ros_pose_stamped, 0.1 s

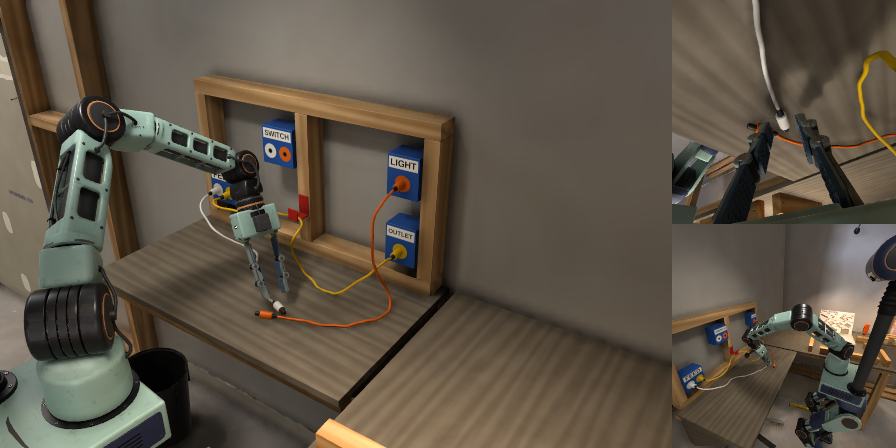R 497 76 52, -13 -46 -88, 96 -28 0, 36. Camera -233 -777 776, 66 60 -45, 66 -75 -1
pose: {position: {x: 0.4966, y: 0.0763, z: 0.0516}, orientation: {x: 0.774, y: 0.582, z: -0.197, w: 0.150}}
gripper: {position: 0.0355}

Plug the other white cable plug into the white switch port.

pose: {position: {x: 0.4960, y: 0.0677, z: 0.0367}, orientation: {x: 0.774, y: 0.583, z: -0.197, w: 0.150}}
